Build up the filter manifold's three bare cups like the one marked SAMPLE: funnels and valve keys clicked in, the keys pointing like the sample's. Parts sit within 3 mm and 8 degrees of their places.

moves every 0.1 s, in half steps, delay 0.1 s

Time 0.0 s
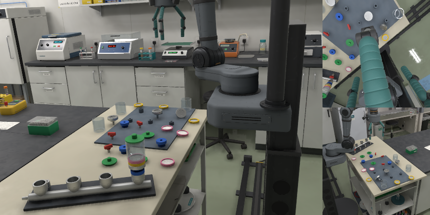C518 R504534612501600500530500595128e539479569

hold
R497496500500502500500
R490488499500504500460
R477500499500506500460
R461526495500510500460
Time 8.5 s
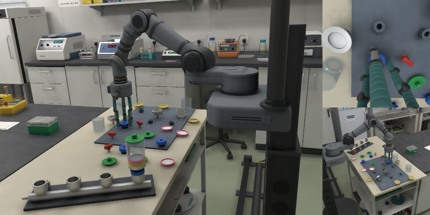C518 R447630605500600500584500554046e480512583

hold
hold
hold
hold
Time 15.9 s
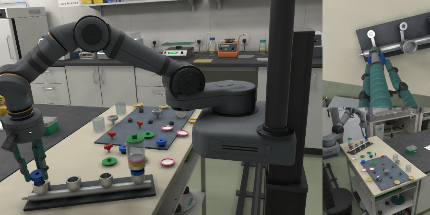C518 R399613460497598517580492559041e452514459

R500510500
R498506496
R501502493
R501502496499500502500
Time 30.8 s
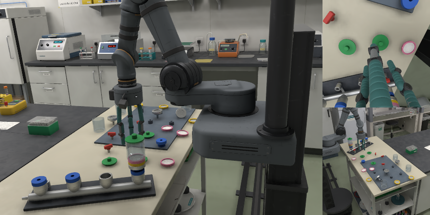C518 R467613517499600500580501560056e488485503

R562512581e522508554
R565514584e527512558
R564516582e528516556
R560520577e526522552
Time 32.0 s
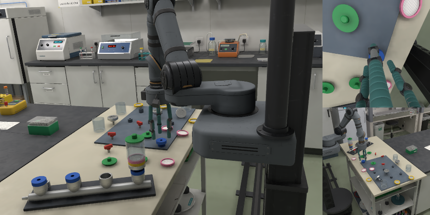C518 R492624549500600500580500560056e498495528

hold
R500508497
R500516494
R500524494
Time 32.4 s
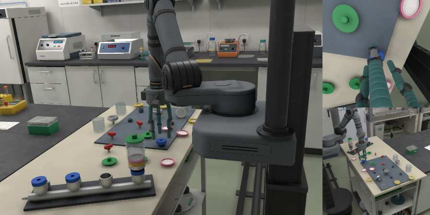C518 R492624549500600500580500560056e498495529

R500524497
R500520500
R500512500
R500506500
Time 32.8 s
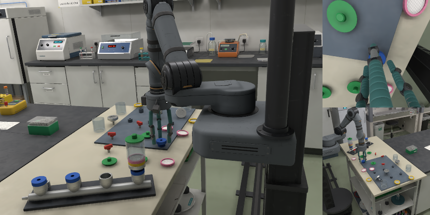C518 R492630548500600500580500560056e496499532

hold
hold
R500500500500500500477
hold
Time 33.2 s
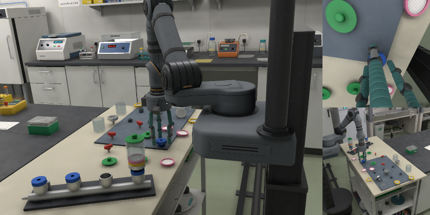C518 R492630548500600500580500560055e496499533

hold
hold
hold
hold
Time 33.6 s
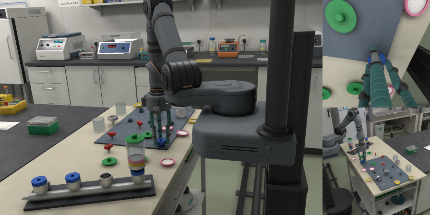C518 R492630548500600500580500560042e496499533

hold
hold
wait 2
R500490500
R498476499
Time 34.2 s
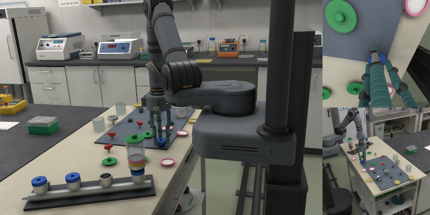C518 R492630548500600500580500560041e496499533

R493464486
R488458474e502472446
R487466473e501480445
R489480479
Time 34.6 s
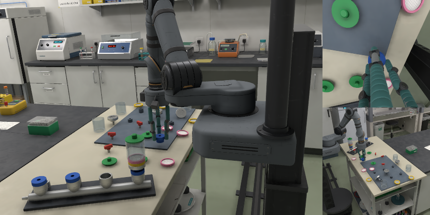C518 R490623545500600501580500560041e497494525

R494492489
hold
hold
R498488499
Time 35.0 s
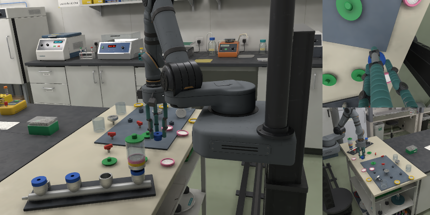C518 R489620543500600500580500560041e497492520

R495472493497500500500
R484454470e506476444
R472444447496500499500e503472420
R464446426496500499500e501474413
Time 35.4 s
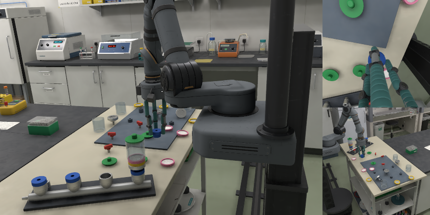C518 R487615540500600499580501560041e498489514

R455452415493500499500
R451458410493500499500
R450460408493500499500
R451462407493500499500
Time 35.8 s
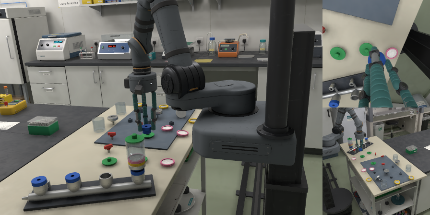C518 R478604523501600496580502560041e498484495

R450464406492500501500
R450468406492500501500
R450470406492500501500
R450474403
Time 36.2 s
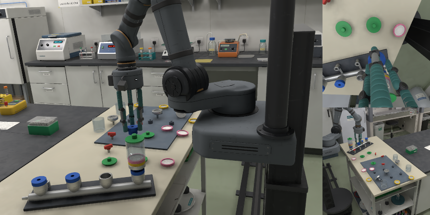C518 R468596503502600492580504560041e499482481

R448478401494500500500
R450490403492500501500
R450504408492500501500
R457528422493500502500
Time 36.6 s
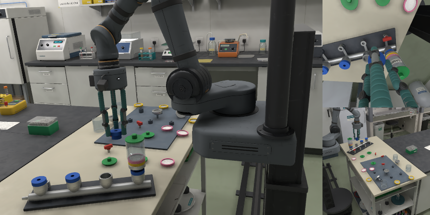C518 R457591483502599488580505560041e498482472

R468550440494500500500
R479562463496500502500
R489562485496500502500
R497554495
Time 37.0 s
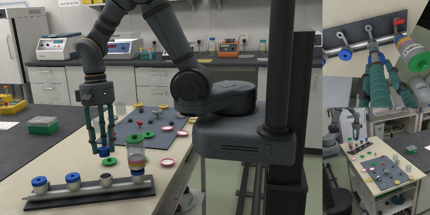C518 R449600469503599485580507560041e488486469

R500542500
R500528500
R500516500
R500508500
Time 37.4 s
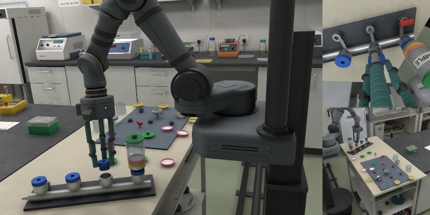C518 R449610468503599483580508560041e481490471

R500502500499500502500
hold
hold
R501508496501500498500
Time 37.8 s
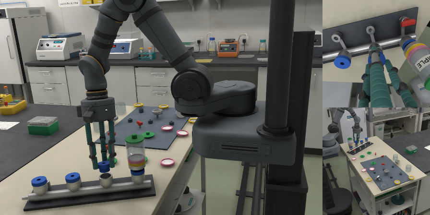C518 R449611468502598483580509560041e481490471

R502516494503500500500
R502518494
R501516498
R499510504
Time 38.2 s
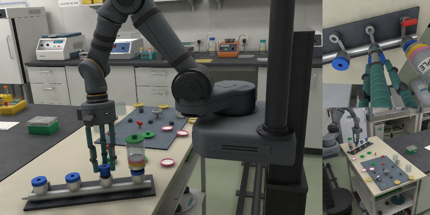C518 R449613467502599484580508560041e479491470

R499504507
R499502504503500500500
R500504500506500500500
R501506498514500502500
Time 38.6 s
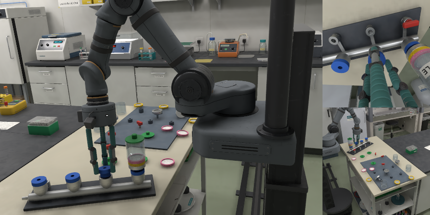C518 R449615468502599484580508560041e478492471

R501506496520500502500
R501504496521500503500
R501504496517500502500
R500500497510500504500
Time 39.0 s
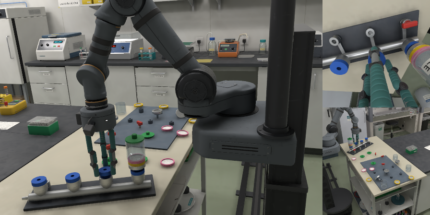C518 R449616467501600497580501560041e480492464

hold
R500500500500500500500
hold
hold
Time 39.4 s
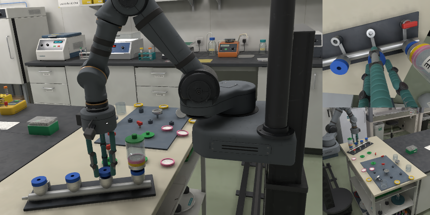C518 R449616467500600501580499560041e481492461

R501506498
R501510498
R500510500
R499508502500500500515
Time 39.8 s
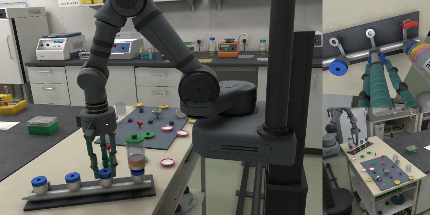C518 R449618466500600501580499560041e479493461

R500504500500500500514
hold
hold
hold
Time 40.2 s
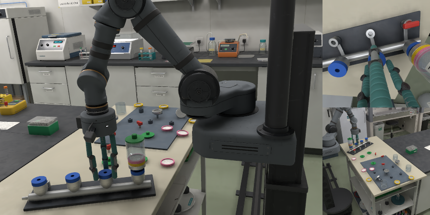C518 R449618466500600501580499560053e479493461

R500500500
hold
hold
R500486500
R500470503500500500484
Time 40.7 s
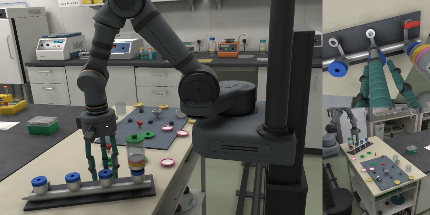C518 R449618466500600501580499560055e479493461

R498460517500502500500
R494458537500504500500
R489470570500506500500
R487486597500508500500
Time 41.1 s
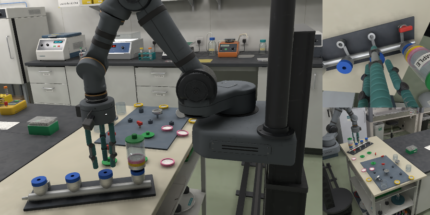C518 R448610472500600501581499559040e484489463

R485496612498510499500
R485502612498510499500e482512566
R486504610500510500500
R487506609502510501500
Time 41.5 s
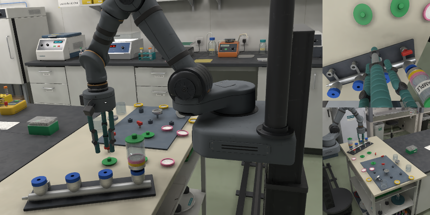C518 R446609496500600500585500553039e481490477

R485506612502510501500
R485508612502510501500
R485508612502510501500
R485508609500510500500
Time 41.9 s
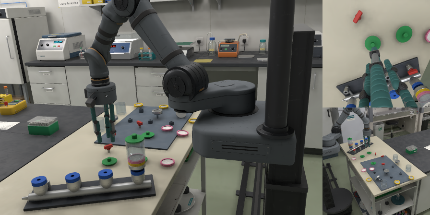C518 R443611520500600500589500546039e477494493

R485510609500510500500
R485512612502510501500
R485512612502510501500
R486512607502508501500
